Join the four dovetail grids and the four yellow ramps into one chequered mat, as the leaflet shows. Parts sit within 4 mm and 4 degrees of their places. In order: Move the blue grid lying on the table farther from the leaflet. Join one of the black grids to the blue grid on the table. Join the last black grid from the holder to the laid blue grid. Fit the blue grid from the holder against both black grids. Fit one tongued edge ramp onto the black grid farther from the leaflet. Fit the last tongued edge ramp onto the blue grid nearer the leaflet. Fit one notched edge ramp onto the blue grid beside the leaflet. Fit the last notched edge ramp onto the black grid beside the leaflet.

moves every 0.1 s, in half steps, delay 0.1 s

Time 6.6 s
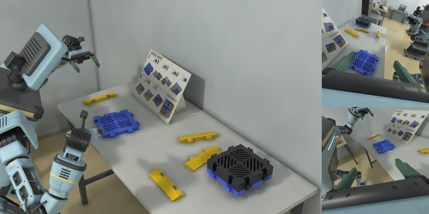C531 R417723579492545589599495511110e385759500 L398721727554541426420496440110e314752761

hold
L500502500
L503506501
L509520501503504501500
L515536500505506502490
L524554501506508504500
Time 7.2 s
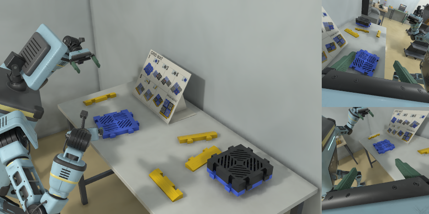C531 R417723579492545589599495511110e385759500 L399723727553541426420496441110e314752761

L529574503508510503492
L534588503510512502500
L534596503510512502497
L533600501510512502500
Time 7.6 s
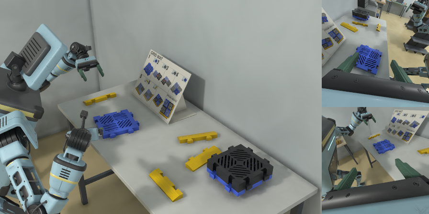C531 R417723579492545589599495511110e385759500 L405738727546547425415497447092e318757759

L531600502510512504500
L532600504510512504500
L530598505510510502500
L528598504507508501500
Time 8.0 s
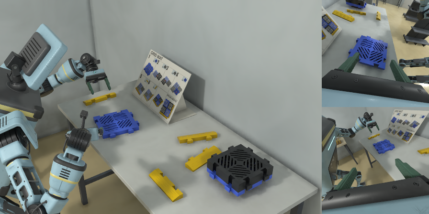C531 R417723579492545589599495511110e385759500 L413763728537554424410499456089e324763754

L527594502507508501500
L522580501507508501500
L516562502507506501500
L510540502
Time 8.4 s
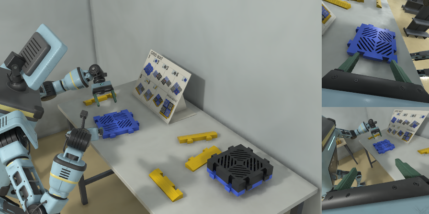C531 R417723579492545589599495511110e385759500 L417780728532557424408500461089e328767751

L505522502
L503510501
hold
L500500500500502500500
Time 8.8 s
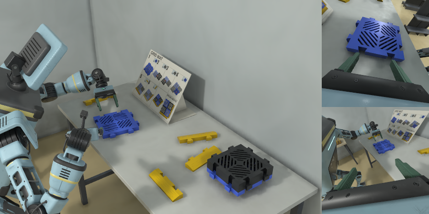C531 R417723579492545589599495511110e385759500 L418786729531559425408500462089e329768750

hold
L500498500500500500500
hold
L500500500
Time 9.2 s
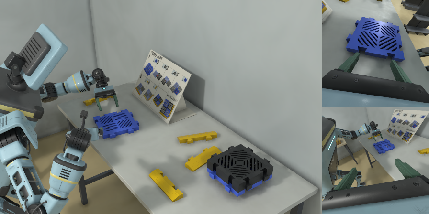C531 R417723579492545589599495511110e385759500 L418786729530559425407500462089e330768750

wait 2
L501502497
L500506494
L501512487
L503518481
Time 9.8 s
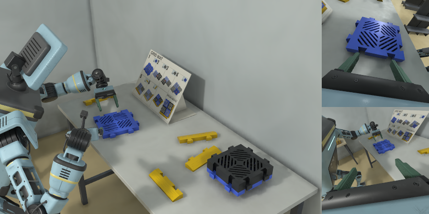C531 R417723579492545589599495511110e385759500 L418787728531559425407500462089e329768749

L506520478
L507518480
L507516482
L507514482
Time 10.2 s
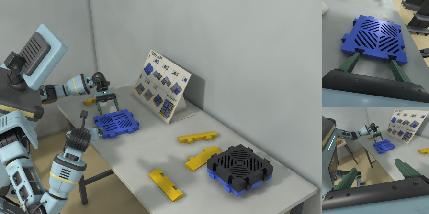C531 R417723579492545589599495511110e385759500 L420790724531559425407500462089e329770748

L505510485
L503506492
L503504497
hold
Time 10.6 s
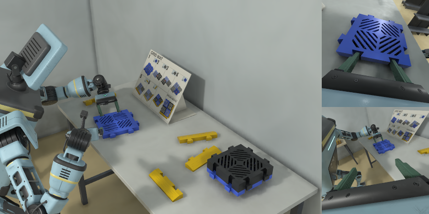C531 R417723579492545589599495511110e385759500 L421793721531559425407500462089e330772746

L500500500
hold
hold
L500500500500498500471
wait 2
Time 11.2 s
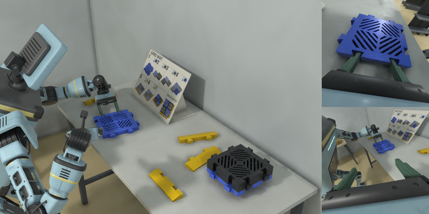C531 R417723579492545589599495511110e385759500 L421793721531559425408500462078e330772746

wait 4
L500498500
L500494500
L500486500
L500478500e504498498
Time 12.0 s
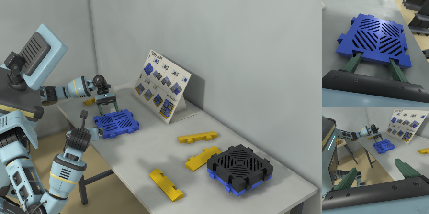C531 R417723579492545589599495511110e385759500 L421793721531559425408500461078e330772747

L500468500e504496500
L500460500
L498454501
L498454501
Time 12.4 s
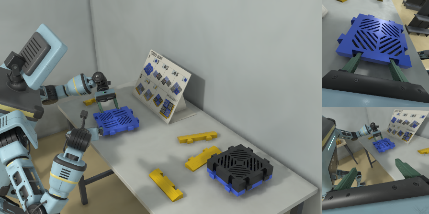C531 R417723579492545589599495511110e385759500 L421787721531559426408500461078e331770747

L500466500
L501482497
L499492498
L500496500497500499500
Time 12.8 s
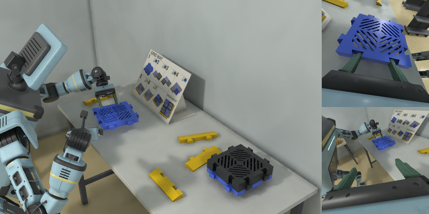C531 R417723579492545589599495511110e385759500 L421780721531559426408500462078e332768749

hold
hold
hold
B500499501
B501495504
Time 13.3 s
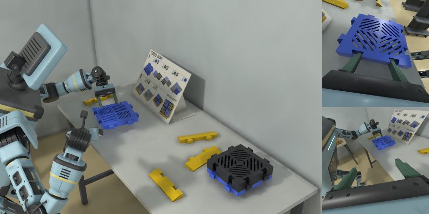C531 R417723579492545589599495511110e385759500 L421779721531559425408500462078e332768749

B503491508
B505486512
B507482516
B508478519
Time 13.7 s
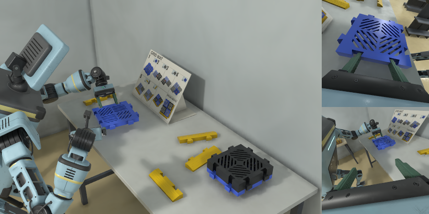C531 R421723579490545589599495514110e389759499 L421779720533559426409500459078e331768746

B509474522
B510471525
B511468527
B512466529
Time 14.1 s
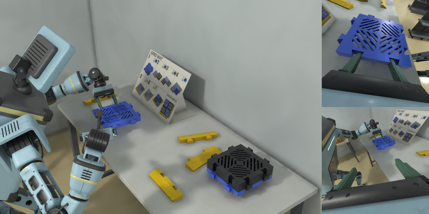C531 R431723577484545588598495521110e404759495 L421779718538559429412500453078e330768738

B513464531
B513463532
B513463532
B513463533
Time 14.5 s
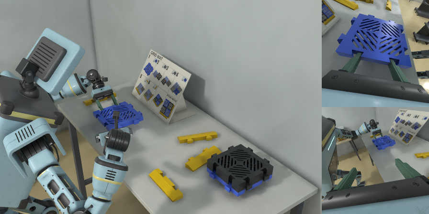C531 R445723576476545586595495530110e425759492 L422779715545559432417500445078e329768727

B513463533
B513464531
B513465529
B512468528
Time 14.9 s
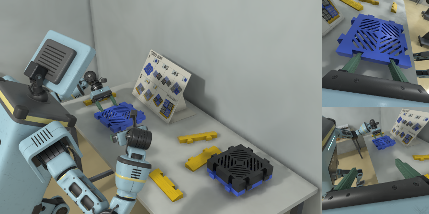C531 R461723576467545583592495540110e453759491 L423779712551559438423500436078e329768713

B510471526
B509474523
B508477519
B506481516
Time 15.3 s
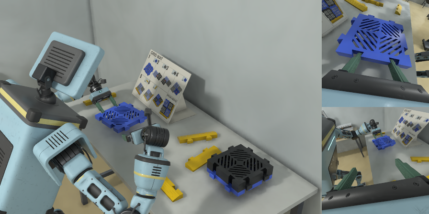C531 R470723577461545581589495546110e465759491 L423779711555559441427500431078e330768706

B505485513
B503490509
B502495505
B500498502
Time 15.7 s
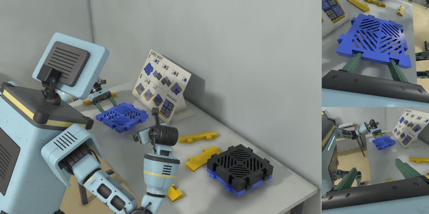C531 R475723578459545579587495549110e475759492 L424779710557559443430500429078e330768701

B500496503
B499492506
B499487510
B499483513
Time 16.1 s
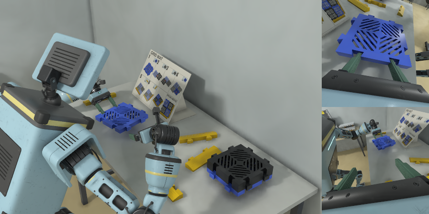C531 R476723578458545579587495550110e477759492 L423779709558559444431500428078e330768700

B499479516
B498475520
B498472523
B498469524
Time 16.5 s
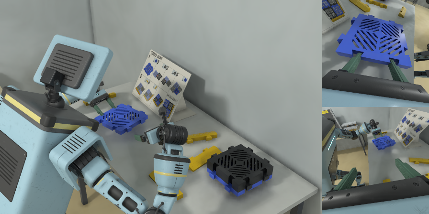C531 R481723576454545576584495554110e486759491 L421779704561559447434500424078e329768691

B498466526
B498465528
B498463530
B498462530
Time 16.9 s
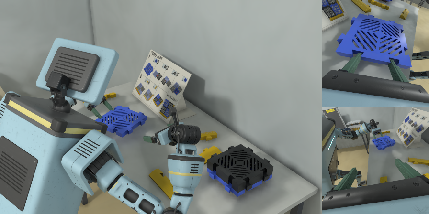C531 R490723574448545572579495561110e500759490 L420779697565559452441500419078e329768677

B498462530
B498462530
B498462530
B498464529
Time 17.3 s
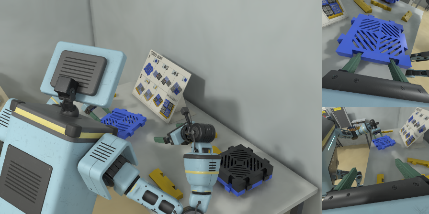C531 R499723573441545567573495568110e518759490 L418779690569559458448500414078e330768661

B498466527
B498468525
B498470523
B498473521
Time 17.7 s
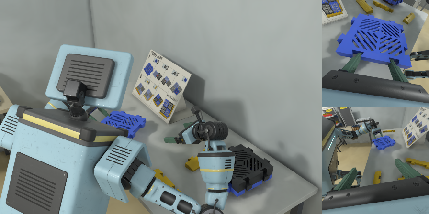C531 R509723573435545562567495574110e536759492 L418779682573559464456500410078e332768644

B498477519
B499481516
B499485512
B499489508
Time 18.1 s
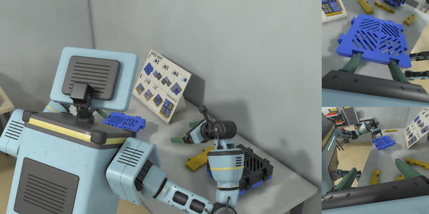C531 R513723574433545559564495577110e544759494 L418779678574559468460500408078e334768637

B499494505
hold
hold
hold
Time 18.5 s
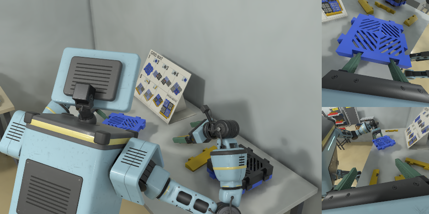C531 R514723574432545558563495578110e547759495 L417779677575559469461500408078e334768634

hold
hold
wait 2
L498500501
L496500500499498498500
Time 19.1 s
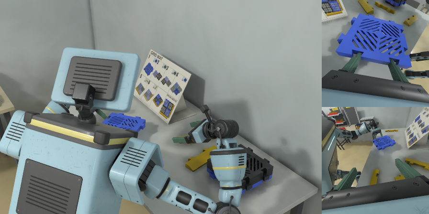C531 R514723574432545558563495578110e547759495 L417779677575559469461500408078e334768634

L490500498499492498500
L483500496499488498500
L472504496499482498500
L465504495499476498500
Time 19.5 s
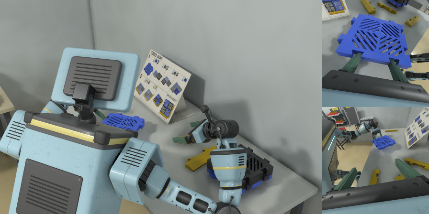C531 R514723574432545558563495578110e547759494 L415780676576559473466500406078e331768632

L456506495499472498500
L452506494499468498500
L448506494499466498500
L447506492499466498500
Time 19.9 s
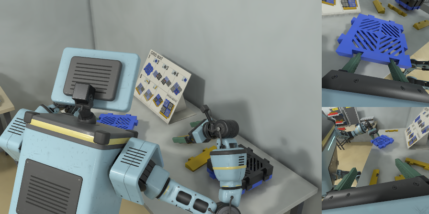C531 R514723574432545558563495578110e547759495 L406781675580559489487500401078e318769623

L445506493499466498500
L446506495499466498500e440486441
L446506495499466498500e447488438
L447506492500466500500e456494436
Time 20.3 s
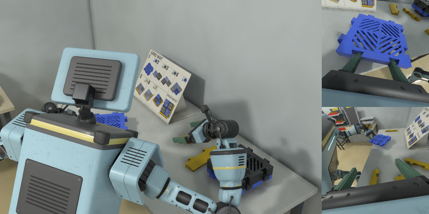C531 R514723574432545558563495578110e547759495 L393782674580558513517500401078e300765607

L445506493500466500500
L448508494499466498500
L452506494499468498500
L458504494499474498500
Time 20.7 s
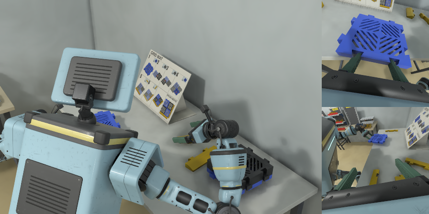C531 R514723574432545558563495578110e547759494 L383784672575559531539500408078e295765596

L466502497502480499500
L476502499502486499500
L487500499
L495500498499496498500
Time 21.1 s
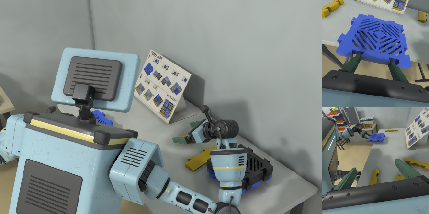C531 R514723574432545558563495578110e547759494 L375784672568559543553500415078e294768587

hold
L500500500502498499500
hold
hold
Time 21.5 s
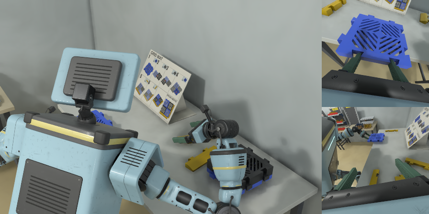C531 R514723574432545558563495578110e547759494 L374784671567559544555500417078e294768586

hold
L502502499
L500508500
L500516500502500499500
L498524501
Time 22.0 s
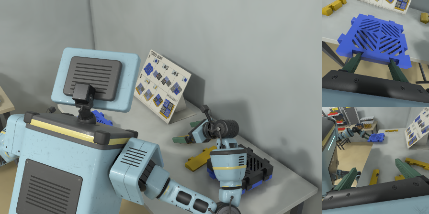C531 R514723574432545558563495578110e547759494 L375785671567559545555500417078e294769586

L498528501
L500526500502500499500
L500518500
L500510500
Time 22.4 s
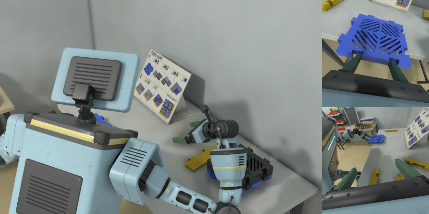C531 R514723574432545558563495578110e547759494 L374791671567559545555501417078e295770584

L500504500
hold
hold
L500500500501500502510
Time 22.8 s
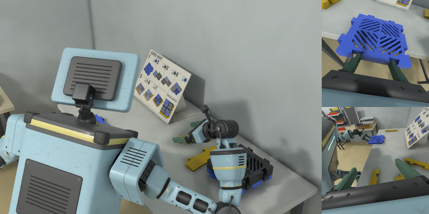C531 R514723574432545558563495578110e547759494 L374793671567559545555501417078e295771584

hold
hold
hold
hold
hold
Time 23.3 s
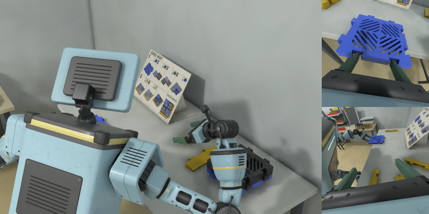C531 R514723574432545558563495578110e547759494 L374793671567559545555502417088e295771584

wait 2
R504502500 L497498499
R511504500 L495496498
R526510495500502500500 L491490493
R547518493497504499500 L484484487
R568528491497506497500 L480472484
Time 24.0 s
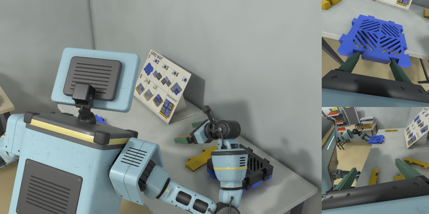C531 R517724573432545558563495577110e546760494 L373792671567559545555502417088e294770583

R582534489497508497494 L483458485
R592538487497508497500 L494442492499498498500
R599542487495508498492e497494482 L510426498499496498500
R599544487495510498500e501478467 L524414505500494500500
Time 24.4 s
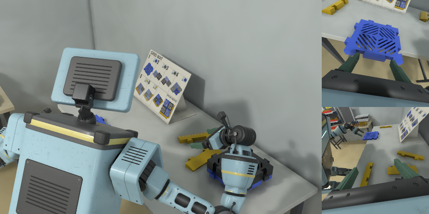C531 R534731571436547561567495574104e545762492 L370783668567559546556501417088e292768581

R598544485495510498494e504470464 L533406510500494500500
R597546483496510495500e506474478 L537406510499494498500
R596548481496510495496e505478485 L537410510499496498500
R594552480495512498500e506478489 L530426509501496497500
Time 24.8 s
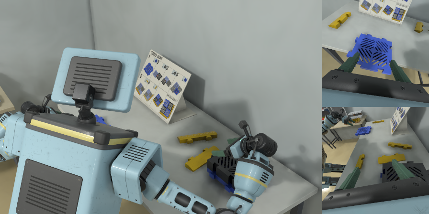C531 R555741568441550563572497570093e545757486 L377763670565558548559501419088e291760593

R590556477493512499500e506470484 L523442508501496497500
R584560473492512497500e506468482 L512464503
R583562469494514496500 L507482501
R577564467494514496500 L503494501
